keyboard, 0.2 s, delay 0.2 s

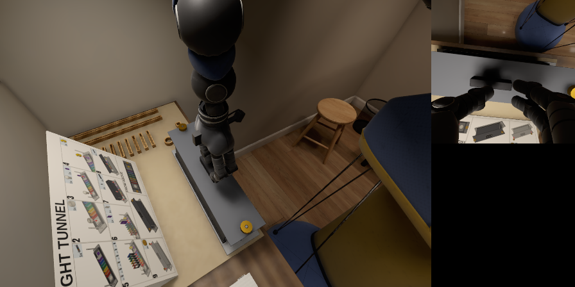R -3 464 297, 0 100 0, 54 0 -84, 30, tips 0 -27 176, 15 26 178, -15 26 178. Base. Camera 663, 1 78 62, 100 -1 0

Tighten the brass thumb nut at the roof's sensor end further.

> a20 r1 w36 q15
